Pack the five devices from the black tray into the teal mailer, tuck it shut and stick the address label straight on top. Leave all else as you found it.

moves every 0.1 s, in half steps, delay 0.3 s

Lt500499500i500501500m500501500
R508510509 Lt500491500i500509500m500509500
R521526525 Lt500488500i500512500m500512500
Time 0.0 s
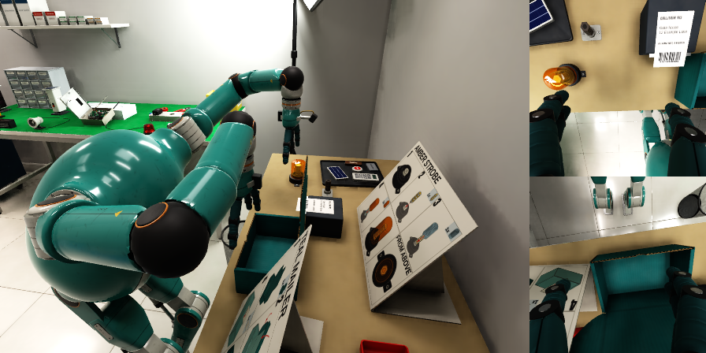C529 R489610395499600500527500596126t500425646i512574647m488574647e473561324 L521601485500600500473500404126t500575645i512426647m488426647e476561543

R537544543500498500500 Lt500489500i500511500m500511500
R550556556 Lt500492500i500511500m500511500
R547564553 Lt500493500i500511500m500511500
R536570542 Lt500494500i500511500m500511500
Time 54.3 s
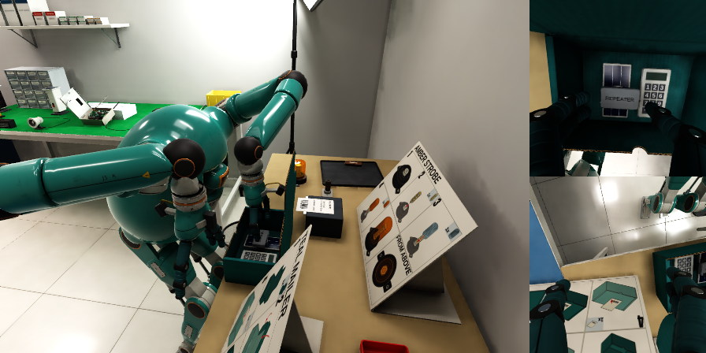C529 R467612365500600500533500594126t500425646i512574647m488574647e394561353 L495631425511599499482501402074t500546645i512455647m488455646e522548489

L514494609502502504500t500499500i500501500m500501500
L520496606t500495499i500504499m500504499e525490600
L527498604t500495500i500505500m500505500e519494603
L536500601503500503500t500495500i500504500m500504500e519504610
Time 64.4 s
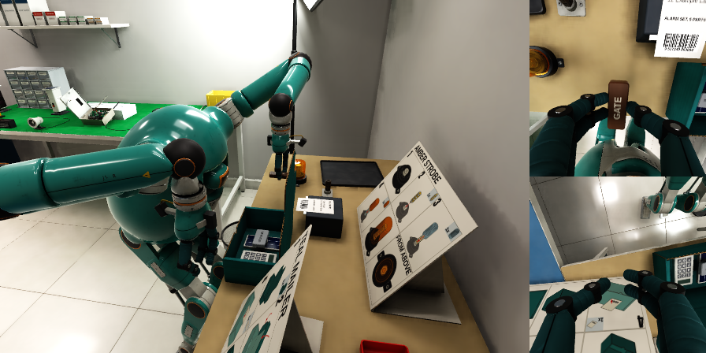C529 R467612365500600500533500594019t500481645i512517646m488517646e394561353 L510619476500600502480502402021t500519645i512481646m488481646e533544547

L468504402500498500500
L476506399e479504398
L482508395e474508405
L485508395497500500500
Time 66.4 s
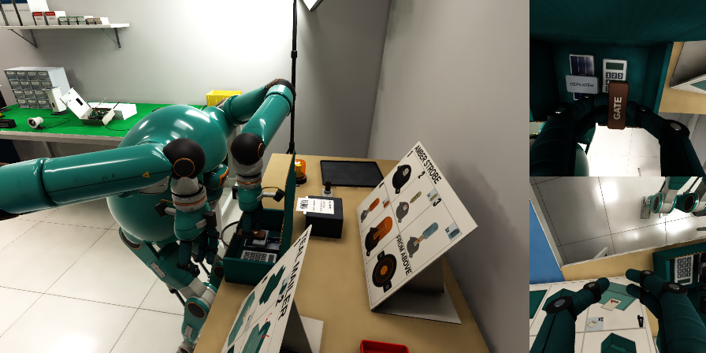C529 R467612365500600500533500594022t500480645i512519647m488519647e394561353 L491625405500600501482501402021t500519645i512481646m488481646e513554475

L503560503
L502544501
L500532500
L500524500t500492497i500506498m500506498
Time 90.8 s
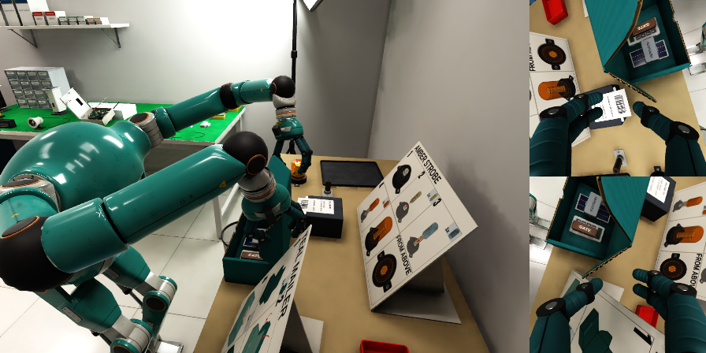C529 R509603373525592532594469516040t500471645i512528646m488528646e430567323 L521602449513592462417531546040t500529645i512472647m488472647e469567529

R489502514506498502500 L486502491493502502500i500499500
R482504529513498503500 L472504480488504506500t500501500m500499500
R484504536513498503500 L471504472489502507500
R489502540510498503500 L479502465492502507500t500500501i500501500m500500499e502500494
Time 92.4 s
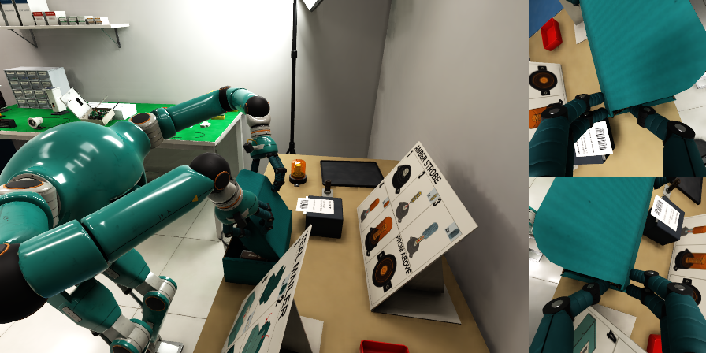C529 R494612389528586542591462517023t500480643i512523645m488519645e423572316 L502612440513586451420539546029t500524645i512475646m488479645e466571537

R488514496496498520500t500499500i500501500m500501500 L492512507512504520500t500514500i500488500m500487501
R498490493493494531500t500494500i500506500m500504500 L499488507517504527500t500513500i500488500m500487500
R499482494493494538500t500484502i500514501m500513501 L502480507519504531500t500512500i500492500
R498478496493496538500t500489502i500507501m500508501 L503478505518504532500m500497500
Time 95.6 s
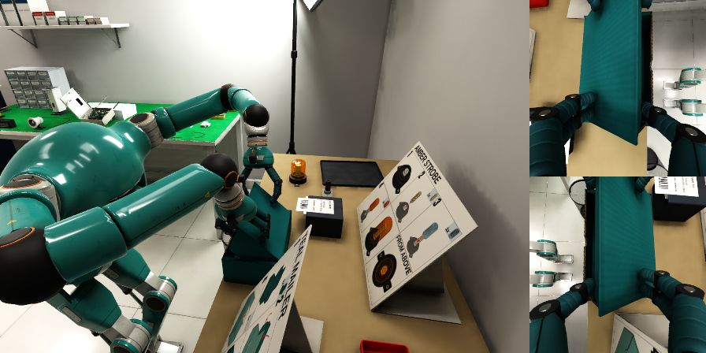C529 R490619395521590538598483486057t500462645i512537647m488536646e426568319 L496619436508590457403518519060t500539645i512463647m488462646e468568533

hold
Rm500500501
R500500500t500501500m500499500 L500500500500500500500
Lt500498500
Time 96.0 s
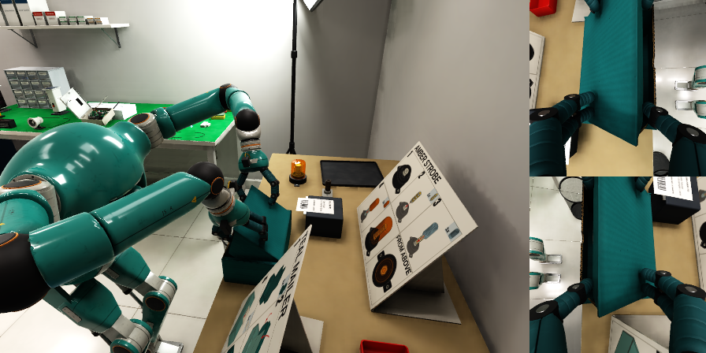C529 R489621395526589538596478486065t500458645i512539647m488541647e424569318 L495620436513589455405523519064t500542645i512461647m488460646e467568534

hold
Lt500497500
Rt500502501
R500504500500500497500 L500506500500500497500
R495516503499500489500t500502500 L494520501498500490500t500497500
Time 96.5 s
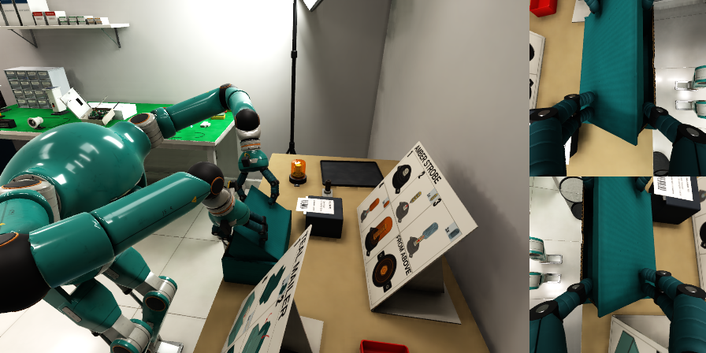C529 R489621395526589538596478486065t500458645i512539647m488540647e424569318 L495620436513588455405523519065t500542645i512461647m488460647e466568535

R489528504500500484500t500500499i500502500m500501500 L487532503496500489500t500499500i500498500m500500501
R489530504 L487534503498500493500m500500501
R492528504m500501500 L490532502m500501501
R497518500 L497522500
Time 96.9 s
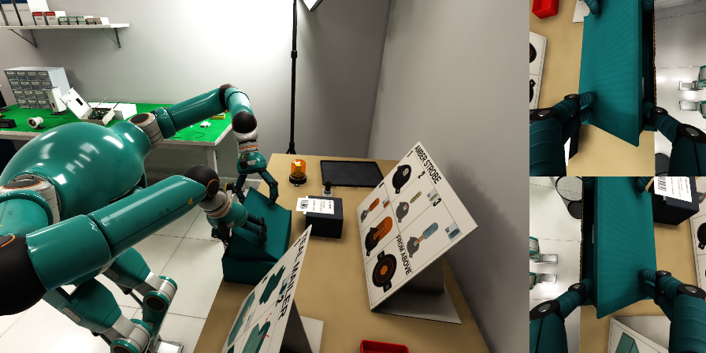C529 R488623395531587537595473486064t500459646i512539647m488540647e423569317 L494622436517587454406528519064t500541645i512461647m488459646e466569535

Lm500504500
Rm500498500 L500510500m500505500
Rm500497500
R500502500499500504500t500499501i500502500m500498500 L499508502502500507500t500501500i500498500m500504500
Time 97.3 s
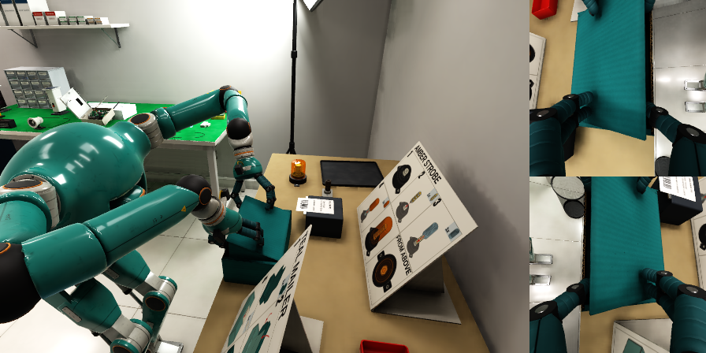C529 R486627396533586538594470486068t500457645i512541647m488544647e421571315 L492626436520586453407531518068t500542646i512459646m488456647e466571537

R492498504497502516500 L490504500506498515500m500505500
R482492506497504526500 L480498499511496524500
R474486510496504533500t500499500 L470490499514496534500t500502500m500508500
R470484512498504537500m500495500 L467486499514496537500m500510500
R471488510500502538500m500496500 L470490499514498537500m500510500
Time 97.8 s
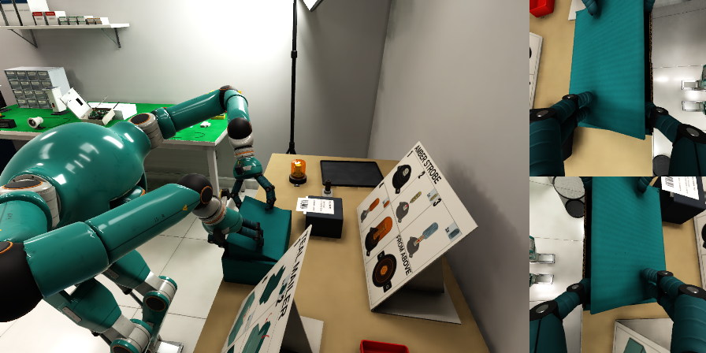C529 R485626396528589536596476485071t500457646i512542647m488547647e424570317 L491625436515588456405525518070t500543645i512458646m488452646e467570535

R477496507501500534500 L474498500511498534500m500509500e512498476
R485508503501500524500 L479510501507500526500m500508500
R490516502502500517500m500501500 L484518500503500518500m500507500
R493522502 L490526502501500511500
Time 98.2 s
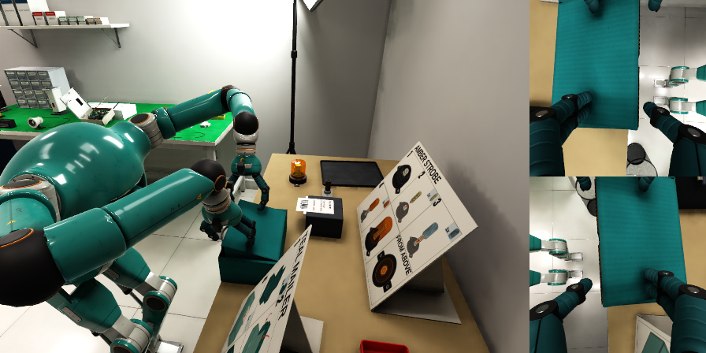C529 R479624398507593535599499483070t500456646i512543647m488543646e428569321 L485623436495593464401502517070t500544646i512458646m488456646e469569530

R494522501502500504500 L493524502501500508500m500503500
R497514500 L494516501m500501501
Lm500500501
Rm500501501 Lm500499501
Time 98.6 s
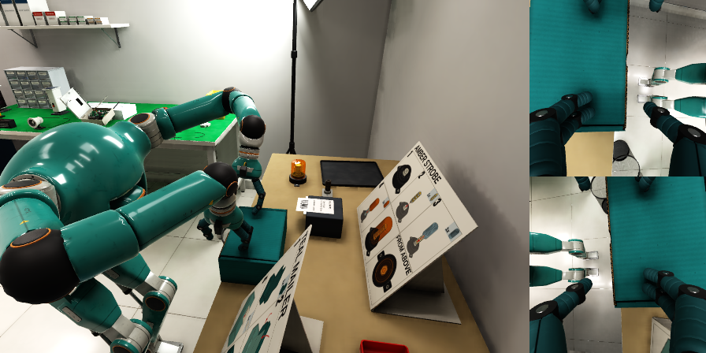C529 R476627399494593536598513483069t500456646i512543647m488542647e430571322 L482626437483593467402488517067t500544646i512458646m488462646e470571528

Lm500498501
R503506497 L498512499m500497502
R512506492e502494504 L507510495m500497502
R523506485m500502501e503500503 L513508490m500496502
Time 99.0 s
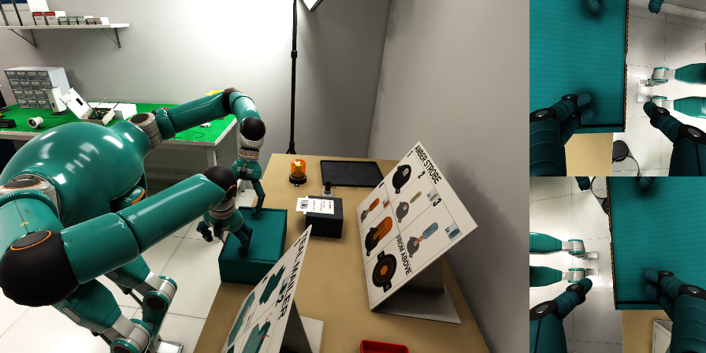C529 R476628399494593537598513483069t500456646i512543647m488542646e430572322 L482627437483593467402488517067t500544646i512458646m488461646e470571528

R529506480e506504505 L518508484m500493502
R530506478m500507501e505502504 L522508482m500489502
R528506481m500508501e508504506 L521508486m500488501
R525506485m500510501e507510503 L523508485m500485501
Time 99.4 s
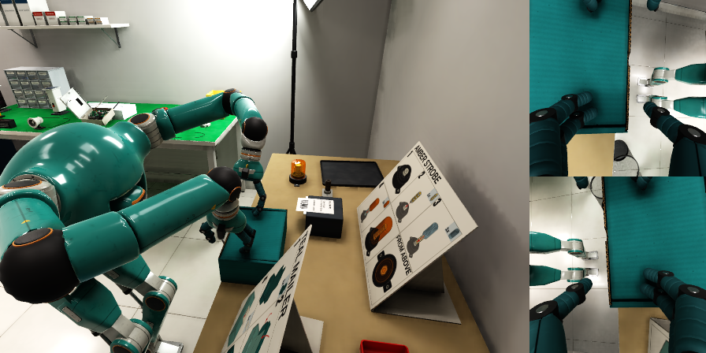C529 R478628397494593537598513484067t500456646i512543647m488539646e430571322 L483626436482593467402487516066t500544646i512458646m488465646e471571527

R516506490m500511501e502504501 L523510485m500483501
R508508493m500511501e500500500 L521510486m500482501
Rm500512500e503502503 Lm500482501
Rm500513500 Lm500480501
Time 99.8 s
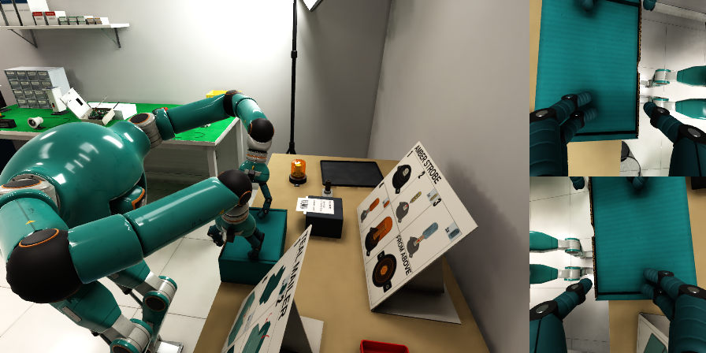C529 R483627394494593537598513484067t500456646i512543647m488538647e432572323 L488626433482593467402486516066t500544646i512458646m488464646e473572523

Rm500513500 Lm500480500
Rm500514500 Lm500478500
R503504500498500499500m500514500 L503508500500500497500m500478500
R498496509498498490500m500514500 L493498505498498490500m500479500
R491490518497496482500 L481492511498496483500m500482499
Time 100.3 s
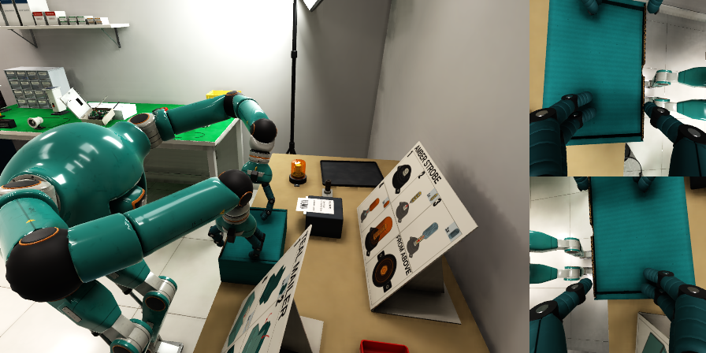C529 R483627394494593537598513484068t500456646i512543647m488540646e432572324 L489626431482593467402487516067t500544646i512458646m488462646e473572521

R479494516497498472500m500501500 L471496510497498475500m500495499
R471504507496500466500m500493500 L467502506494500469500m500511500e480476531
R475512503496500466500m500491500 L473510504492500468500m500515501
R483514502498500468500m500492500 L483512502492500468500m500513500
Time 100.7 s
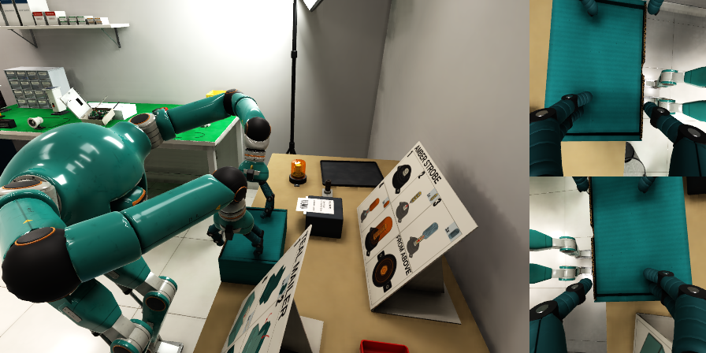C529 R483627396500594535599506485074t500456646i512543647m488553647e430570323 L487625432490594466401494515077t500544646i512458646m488442647e472570525

R489514501498500468500 L489514501492500468500m500507500
R494512501498498468500 L493512502492502468500
R497512500500498472500 L497512500494502472500
R504510498501500480500 L504508498495500481500
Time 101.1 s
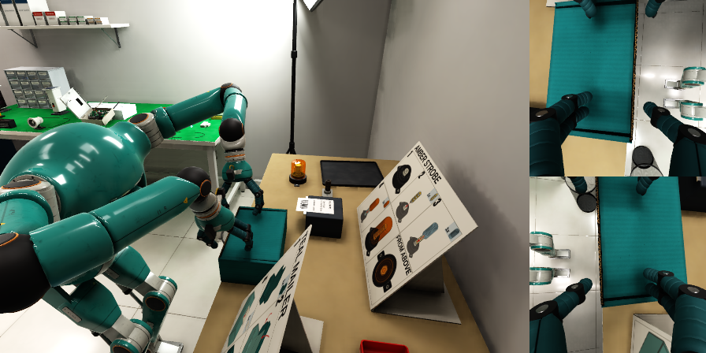C529 R478628397524592532597480485071t500456646i512543647m488545646e423569317 L482627433513592462403519514071t500544646i512458646m488454647e468567531

R517506495500500487500 L514506496496500489500
R525502495 L525502495
R526500493 L528500491
R529500490 L526500490
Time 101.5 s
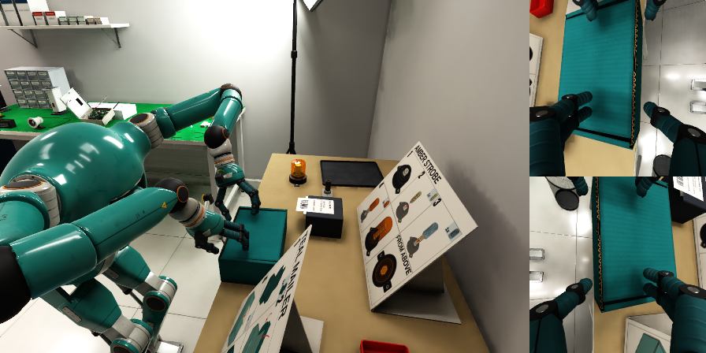C529 R478631397542585532591460486070t500456646i512543647m488543647e419570314 L482629433531585457409539513070t500544646i512458646m488457646e467568533

R526500490 L526502490t500499500
R522500492 L523502490
R512500494t500502500 L514500496501500498500t500498500
Rt500501500
